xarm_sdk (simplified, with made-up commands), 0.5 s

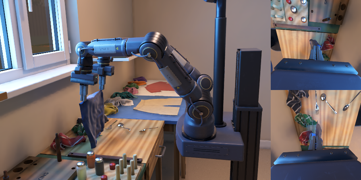R 574 46 1047, 14 0 -99, -99 0 -14, 2. L 573 278 1048, 13 1 -99, 99 0 13, 1. Base. Camera 41 1355 1353, 25 -94 -23, -97 -25 -4
right.set_servo_cartesian([574.5, 46.5, 1047.4, -172.1, 0.2, -90.0])
right.set_gripper_position(13)
left.set_servo_cartesian([573.3, 277.9, 1048.2, 172.3, -0.4, 90.2])
left.set_gripper_position(11)
base.move(0.0, 0.0, 0.0)

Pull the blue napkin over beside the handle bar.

right.set_gripper_position(0)
left.set_gripper_position(37)
base.move(0.0, -0.1, 0.0)
